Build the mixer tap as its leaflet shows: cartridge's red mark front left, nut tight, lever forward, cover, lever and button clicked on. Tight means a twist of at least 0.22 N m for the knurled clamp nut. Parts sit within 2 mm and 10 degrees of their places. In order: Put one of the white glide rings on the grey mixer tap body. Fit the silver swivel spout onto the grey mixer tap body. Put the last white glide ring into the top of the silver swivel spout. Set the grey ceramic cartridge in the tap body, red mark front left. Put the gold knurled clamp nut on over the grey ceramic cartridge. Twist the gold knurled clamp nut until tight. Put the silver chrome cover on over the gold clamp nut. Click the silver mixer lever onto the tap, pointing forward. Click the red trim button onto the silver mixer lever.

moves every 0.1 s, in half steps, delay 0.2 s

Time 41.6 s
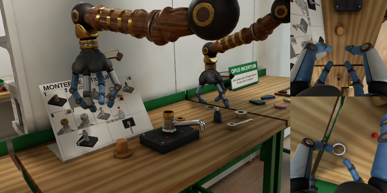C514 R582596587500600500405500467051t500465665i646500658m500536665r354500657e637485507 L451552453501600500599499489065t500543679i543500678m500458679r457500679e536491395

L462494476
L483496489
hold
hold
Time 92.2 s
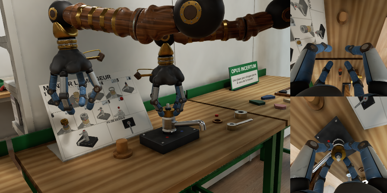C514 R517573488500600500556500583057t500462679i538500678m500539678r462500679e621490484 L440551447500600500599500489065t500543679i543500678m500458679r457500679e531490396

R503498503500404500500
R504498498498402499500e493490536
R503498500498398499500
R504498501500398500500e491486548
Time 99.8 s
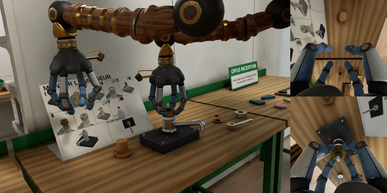C514 R517574488500600500549501587042t500468678i531495678m506530678r469504678e621490485 L440551447500600500599500489065t500543679i543500678m500458679r457500679e531490396

Ri471513484m487471484r529489484
hold
Ri471514484m487471484r529487484
Re496500492
Rt501520490i471514484m486471484r530486484
Re496500489
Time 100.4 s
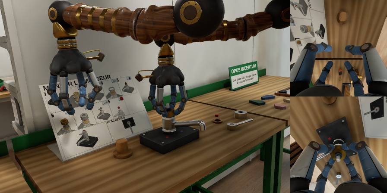C514 R517573488500600499548501588042t500468678i531496678m504530678r469503679e621490485 L440551447500600500599500489065t500543679i543500678m500458679r457500679e531490396

Rt501521489i472507484m485472484r530487483
Rt500512495i484503493m493484493r518495492
Rt500501500i499499500m500499500r502500500e497500495
R503496497t500499500i501499500m500501500r499500500
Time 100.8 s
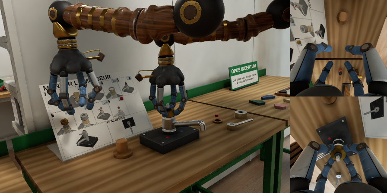C514 R517573489500600499548501588042t500467678i530502678m503529678r469502679e621490482 L440551447500600500599500489065t500543679i543500678m500458679r457500679e531490396

R503496497i501500500m500502500r499500500
Rt500499499i501500499m499502499r498499499
R501496498t500498499i501500499m499502499r497500499
R501486498t500492500i508500500m498510500r491499500
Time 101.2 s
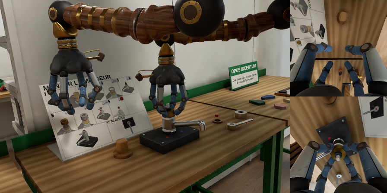C514 R517573489500600499549501587047t500465679i533501679m505532679r467503679e621490481 L441551447500600500599500489065t500543679i543500678m500458679r457500679e531490396

R501464498t500487500i515499500m497515501r486498500
R507450501t500490500i513499500m497513501
R516446503t500495500i508499500
R539456509
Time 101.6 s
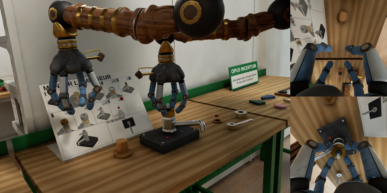C514 R517570488500600500549500587062t500458679i540501678m503539678r460502679e622490480 L441551447500600500599500489065t500543679i543500678m500458679r457500679e531490396

R571474521m499501500
R595492527
R604504532
R604512535
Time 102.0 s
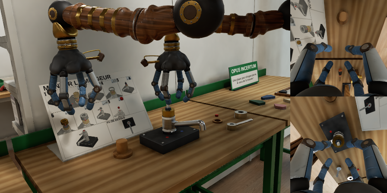C514 R528560492499600499549501587075t500453679i547500678m500547679r453500679e633493466 L440551447500600500599500489065t500543679i543500678m500458679r457500679e531490396

R602518541
R599520544
R599524547
R597526550e528494466
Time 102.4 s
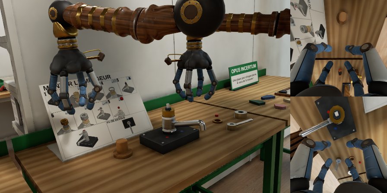C514 R548562499499600499549502587075t500453679i547500678m500547679r453500679e641492451 L441551447500600500599500489065t500543679i543500678m500458679r457500679e531490396

R595526551e535496490
R593528554e529498496
R590530557e518498494
R588532560e514500502
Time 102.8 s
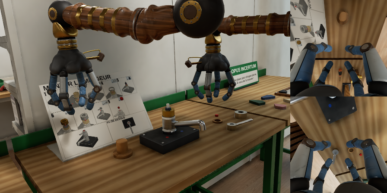C514 R571568511499600499549501587075t500453679i547500678m500547679r453500679e649491442 L440551447500600500599500489065t500543679i543500678m500458679r457500679e531490396

R585534561
R582536561
R581536565
R574538565
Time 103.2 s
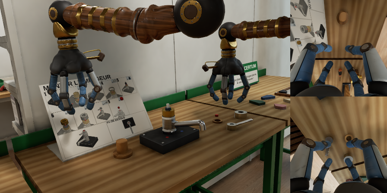C514 R588575523499600499549501587075t500453679i547500678m500547679r453500679e651491442 L441551447500600500599500489065t500543679i543500678m500458679r457500679e531490396

R568542562
R555540549
R534532531
R517520514
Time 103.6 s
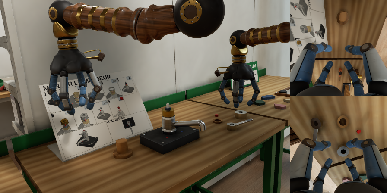C514 R604584538500600499549501587075t500453679i547500678m500547679r453500679e649492447 L441551448500600500599500489065t500543679i543500678m500458679r457500679e531490396

R507508504
R503502500
hold
hold
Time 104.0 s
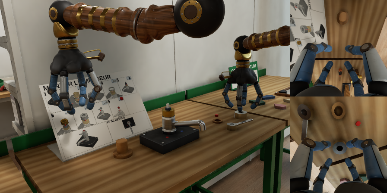C514 R609589542500600499549501587075t500453679i547500678m500547679r453500679e648492450 L441551448500600500599500489065t500543679i543500678m500458679r457500679e531490396

hold
hold
R500500497
hold
hold
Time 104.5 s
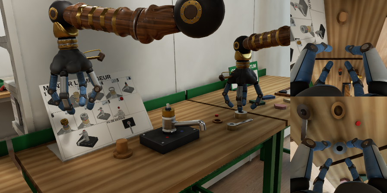C514 R608590542500600499549501587075t500453679i547500678m500547679r453500679e648492450 L441551448500600500599500489065t500543679i543500678m500458679r457500679e531490396

hold
R497512503
R495524506503500500500
R497530503
R501534498
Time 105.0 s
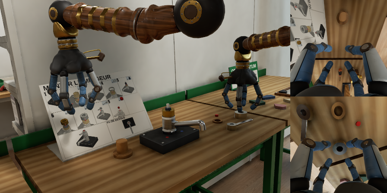C514 R608592543500600500549500587075t500453679i547500678m500547679r453500679e648492451 L441551447500600500599500489065t500543679i543500678m500458679r457500679e531490396

R501530498
R501520498
R503508500
hold
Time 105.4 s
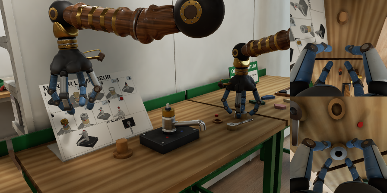C514 R608598543500600500549500587075t500453679i547500678m500547679r453500679e647493453 L441551448500600500599500489065t500543679i543500678m500458679r457500679e531490396

hold
hold
Rt500505500i496500500m500495500r505500500
hold
Rt500505500m500495500
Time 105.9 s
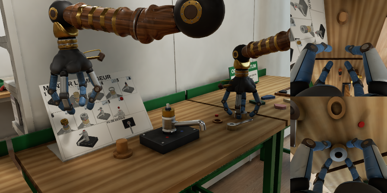C514 R608599543500600501549499587075t500453679i547500678m500547679r453500679e647493453 L441551448500600500599500489065t500543679i543500678m500458679r457500679e531490396

Rt500505500i496500500m500495500r505500500
Rt500505500i496500500m500495500r505500500
Rt500505500m500495500
Rt500505500i496500501m500495500r505500500
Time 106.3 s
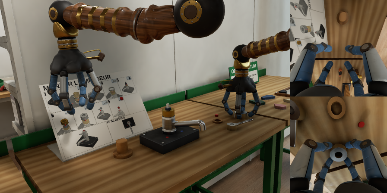C514 R608599543500600501549499587063t500459679i543500678m500542679r458500679e647493453 L441551448500600500599500489065t500543679i543500678m500458679r457500679e531490396

Rt500505500i496500501m500495500r505500500
Rt500499500i496500500m500499500
Rt500499500i494500500r500499500
Ri494500499
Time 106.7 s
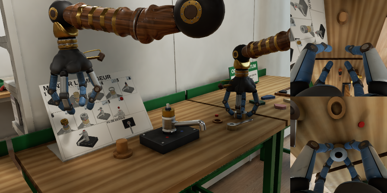C514 R608599543500600501549499587054t500464679i538500679m500537680r463501679e647493453 L441551448500600500599500489065t500543679i543500678m500458679r457500679e531490396

Rt500506498i494500497m500492497r507500497
R495490496t500514494i483500492m500481492r519500492
R488474490t500521491i474500486m500471486r530500486
R471458481t500521490i471500485m500469484r532499484
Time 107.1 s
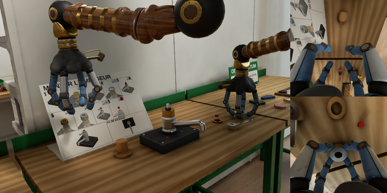C514 R608599543500600501549499587053t500464679i535500679m500536679r463500679e647493453 L441551448500600500599500489065t500543679i543500678m500458679r457500679e531490396

R449448468i471501485
R431444458500498500500r530499485
R422446453m498470484
R421450452497498500500
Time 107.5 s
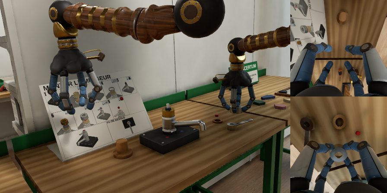C514 R599589538500600501549499587050t500466678i535499678m501535678r465501678e648492450 L441551448500600500599500489065t500543679i543500678m500458679r457500679e531490396

R422452450497496500500
R419454450
R419454450
R419454450499498502500
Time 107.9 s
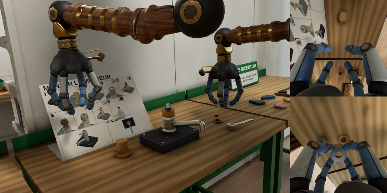C514 R578577526500600501547499588050t500466678i535499678m501535678r465501678e648492449 L441551448500600500599500489065t500543679i543500678m500458679r457500679e531490396

R417458449499496502500
R417460449i471502486m498470485r530498485
R416460451499498502500
R417462449499498502500
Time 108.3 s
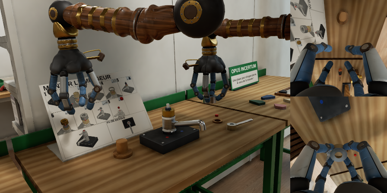C514 R560567514500600501545499589050t500466678i535499678m501535678r465501678e645493453 L441551447500600500599500489065t500543679i543500678m500458679r457500679e531490396

R417462449499498502500
R415464449499496502500
R415468449
R416474448499498502500
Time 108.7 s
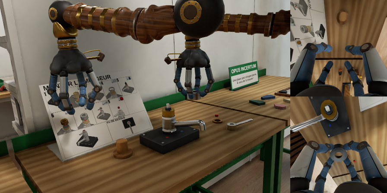C514 R540559503500600501543499590050t500466678i534500678m500535678r465500678e637493463 L441551447500600500599500489065t500543679i543500678m500458679r457500679e531490396

R414480446499496502500
R422494453
R441514464
R464526478
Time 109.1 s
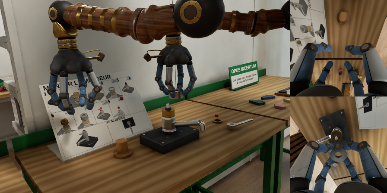C514 R523555492500600501542499591050t500466678i534500678m500535678r465500678e628492471 L441551447500600500599500489065t500543679i543500678m500458679r457500679e531490396

R486528491
R501522498
R506510502
R504504501
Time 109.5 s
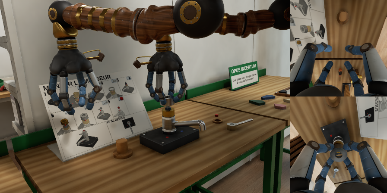C514 R516561488500600501542499591050t500466678i534500678m500535678r465500678e620491476 L440551447500600500599500489065t500543679i543500678m500458679r457500679e531490396

hold
hold
hold
hold
hold
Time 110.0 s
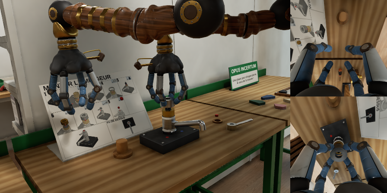C514 R517562488500600500542500591050t500466678i534500678m500535678r465500678e621491476 L440551447500600500599500489065t500543679i543500678m500458679r457500679e531490396

Ri472503486m500470485r530498485
R504498501
R506498502
hold
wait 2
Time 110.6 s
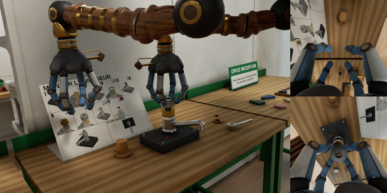C514 R517562489500600500542500591050t500466678i534500678m500535678r465500678e621491476 L441551447500600500599500489065t500543679i543500678m500458679r457500679e531490396

R503502500
R503506500
R503508500
R503510500
R503510500
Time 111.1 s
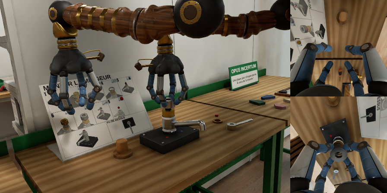C514 R517564489500600500542500591050t500466678i534500678m500535678r465500678e621491476 L441551447500600500599500489065t500543679i543500678m500458679r457500679e531490396

R503508500
R503508500
R504510498
R503510500
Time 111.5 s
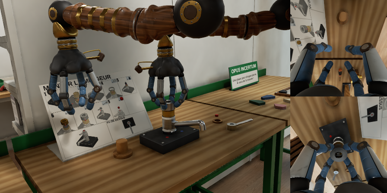C514 R517566489500600500542500591050t500466678i534500678m500535678r465500678e621491476 L440551447500600500599500489065t500543679i543500678m500458679r457500679e531490396

R503510500
R503508500
R503508500
R503510500
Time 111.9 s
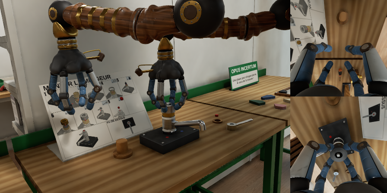C514 R517568488500600500542500591050t500466678i534500678m500535678r465500678e621491476 L441551447500600500599500489065t500543679i543500678m500458679r457500679e531490396

R503510500
R503510500
R503508500
R503508500
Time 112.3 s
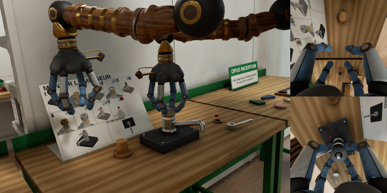C514 R517571488500600500542500591050t500466678i534500678m500535678r465500678e621491476 L441551447500600500599500489065t500543679i543500678m500458679r457500679e531490396

R504508501
hold
Rt501521490m501470485
hold
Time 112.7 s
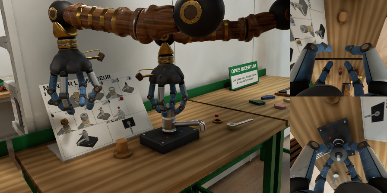C514 R517572488500600500542500591050t500466678i534500678m500535678r465500678e621491476 L441551447500600500599500489065t500543679i543500678m500458679r457500679e531490396

hold
hold
R502498501
hold
R503496503
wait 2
R503498500t501511495i485501494m500484493r516499493
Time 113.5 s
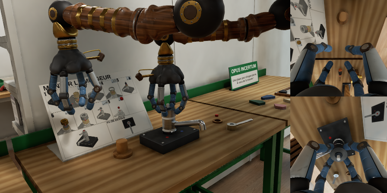C514 R517572488500600500542500591050t500466678i534500678m500535678r465500678e620491476 L440551447500600500599500489065t500543679i543500678m500458679r457500679e531490396

Rt500499500i499500500m500499500r501500500
Ri501500500m500501500r499500500
Rt500499500i501500500m500501500r499500500
Rt500499500i502500500m500502500r499500500
R503494500t500498500m500502500r498500500
R504478501t500493500i507500500m500507500r493500500
